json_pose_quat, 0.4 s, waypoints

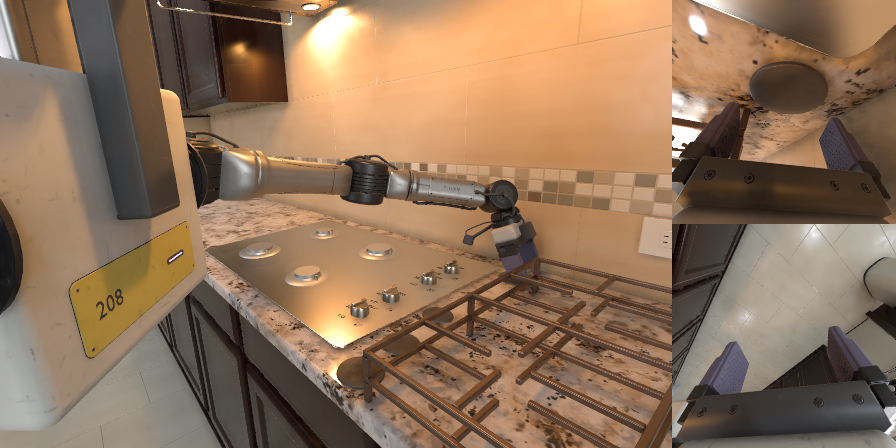R 323 -500 1180, 0 0 -100, 0 -100 0, 94. L 708 464 952, 32 -27 -91, 64 77 0, 94. Base. Camera 324 -352 1289, -7 96 -26, 100 6 -6
{"right": {"position": [0.323, -0.500, 1.180], "rotation": [0.000, -1.000, 0.000, 0.000], "gripper": 0.094}, "left": {"position": [0.708, 0.464, 0.952], "rotation": [0.200, 0.334, 0.918, -0.075], "gripper": 0.094}, "base": [0.000, 0.000, 0.000]}

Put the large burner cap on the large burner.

{"right": {"position": [0.323, -0.501, 1.180]}, "left": {"position": [0.708, 0.463, 0.929]}}
